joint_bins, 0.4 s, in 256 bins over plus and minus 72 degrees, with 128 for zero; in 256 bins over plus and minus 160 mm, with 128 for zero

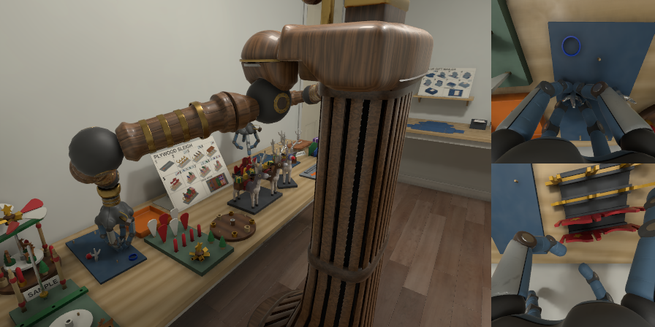R joints 58 78 -97 75 80 -80 -27, 745 -503 123, 0 0 -100, 71 71 0, 40, tips 0 -30 163, 146 0 158, 0 29 163, -144 0 159. L joints 71 83 -119 98 78 -63 -17, 591 486 30, 0 0 -100, -65 76 0, 7, tips 0 13 180, 13 0 179, 0 -14 180, -14 0 179. Torso joints 388. Base. Camera -370 929 711, 58 -74 -35, -79 -61 -2

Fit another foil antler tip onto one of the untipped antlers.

128 128 128 128 128 128 128 52 128 128 128 128 128 128 128 128 128 128 128 128 131 136 134 136 135 123 129 0 128 128 128 128 128 128 128 128 128 128 128 128 126 128 128 128
